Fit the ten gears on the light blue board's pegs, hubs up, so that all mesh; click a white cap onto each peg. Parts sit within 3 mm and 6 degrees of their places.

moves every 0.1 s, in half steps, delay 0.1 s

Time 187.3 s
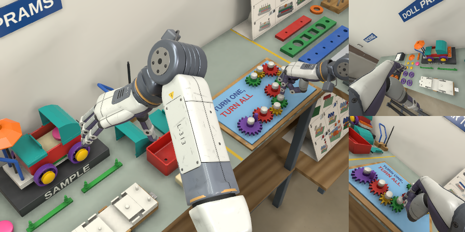C547 R592752515472596508418471550000t521544580i517549625m506544574r490540566l478538560e686716445 L478663393500600500600500491096t515512623i521394624m504394625r487393622l472396602e528646317

R493496535500526500500
R491500537500534500500i500499500
R492504532500536500500
R494510526501530498500
R496516517501520498500
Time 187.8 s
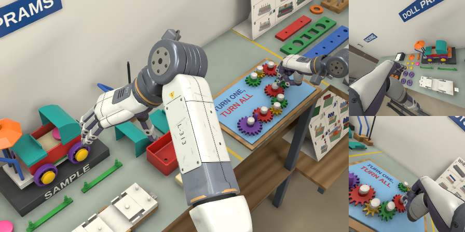C547 R590751524473595514431471566000t521544580i517548625m506544574r490540566l478538560e678725445 L478663392500600500600500491096t515512623i521394624m504394625r487393622l472396602e528646317

R498524509
R500528503
R502532501
R502536501
Ri500501500
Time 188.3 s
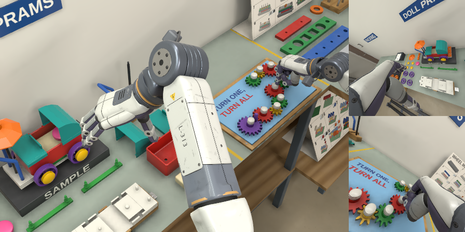C547 R590752526474595518437469571000t521544580i517547624m506544574r490540566l478538560e673729442 L479662391500600500600500491096t515512623i521394624m504394625r487393622l472396602e528646317

Ri500502501
R500534503495500496500
Ri500501501
R499530502i499503501
R499514502
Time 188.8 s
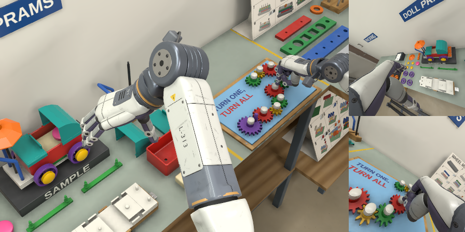C547 R590752526473595518437469571000t521544580i518547624m506544574r490540566l478538560e673729442 L479663391500600500600500491096t515512623i521394624m504394625r487393622l472396602e528646317

R502498504
R512490517e506494515
R525486533
R536488539500502500500i500499500
R537494540500506500500
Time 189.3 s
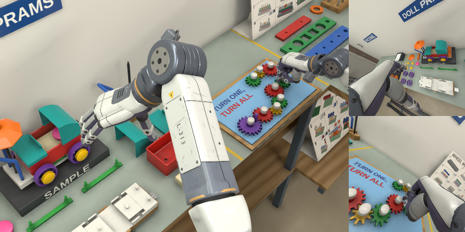C547 R592751529475596516437471572000t521544580i517549625m506544574r490540566l478538560e674728445 L478663393500600500600500491096t515512623i521394624m504394625r487393622l472396602e528646317

R529506534500508500500
R520514526500506500500
R510522513500504500500
R505526504
R501530498
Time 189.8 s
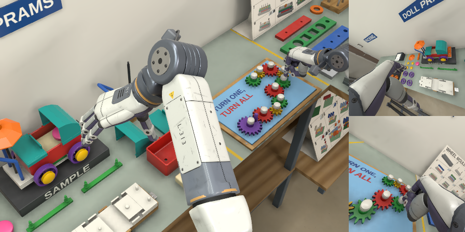C547 R598752537475595517440471575000t521544580i517546624m506544574r490540566l478538560e676726447 L478663392500600500600500491096t515512623i521394624m504394625r487393622l472396602e528646317

R501534498
R502536501i500502501
R500534503
hold
hold
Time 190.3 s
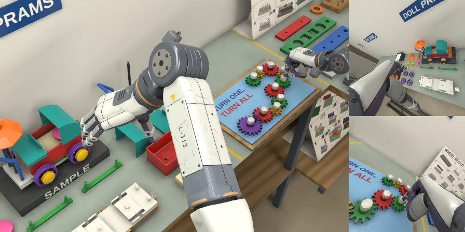C547 R598752537474595519441469574000t521544580i517547624m506544574r490540566l478538560e675726446 L478663391500600500600500491096t515512623i521394624m504394625r487393622l472396602e528646317

R500514503
R502498504
R502490517i499501500
R505486529
R507488536i500499500
R507496539
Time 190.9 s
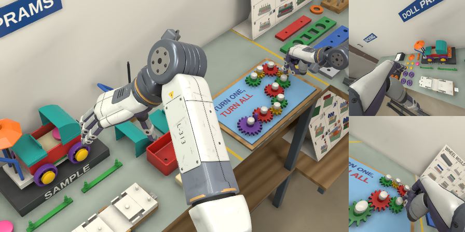C547 R599751539476595517441471575000t521544580i517549625m506544574r490540566l478538560e676725450 L478663393500600500600500491096t515512623i521394624m504394625r487393622l472396602e528646317

R505504535
R503514528
R503522515
R501526506
R503530500
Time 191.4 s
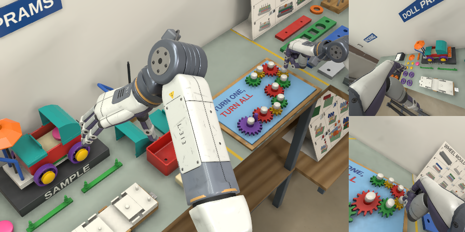C547 R600752547476595518441471575000t521544580i517547624m506544574r490540566l478538560e675724456 L478663392500600500600500491096t515512623i521394624m504394625r487393622l472396602e528646317

R503536500
R502536501
R502536501i500501500
Ri500502501
Ri500501500
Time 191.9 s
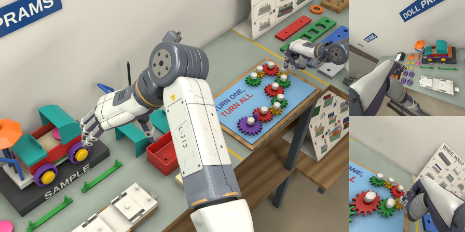C547 R600752547474595519441469574000t521544580i517547624m506544574r490540566l478538560e675724455 L478663391500600500600500491096t515512623i521394624m504394625r487393622l472396602e528646317

Ri500499500
R502526501
R502506501
R493494505i500502501
R479488514
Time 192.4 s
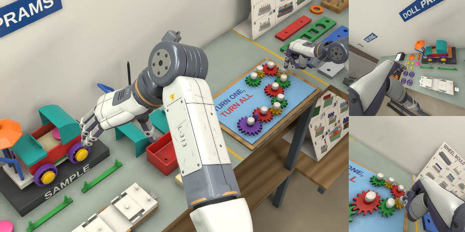C547 R600752547475595518441471575000t521544580i517547624m506544574r490540566l478538560e675724456 L478663392500600500600500491096t515512623i521394624m504394625r487393622l472396602e528646317

R465486521
R458490523i500501500
R460500522
R468508518
R480518512i499502501
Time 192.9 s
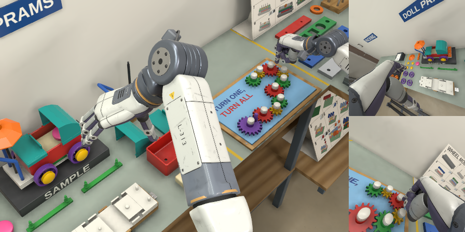C547 R592751552476596517440471575000t521544580i518546624m506544574r490540566l478538560e670726463 L478663392500600500600500491096t515512623i521394624m504394625r487393622l472396602e528646317

R491526505i499502501
R497528500
R501536498
R500538500i500503501
hold
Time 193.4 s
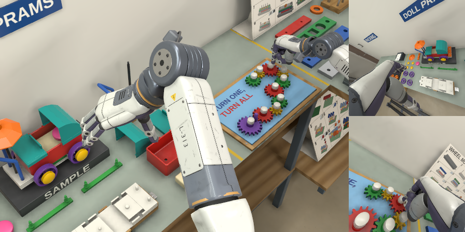C547 R590753553475595519441469575000t521544580i518546624m506544574r490540566l478538560e668727464 L479662391500600500600500491096t515512623i521394624m504394625r487393622l472396602e528646317

hold
hold
R498516499i499504501
R497498498
R482488493i499504501
R470484483
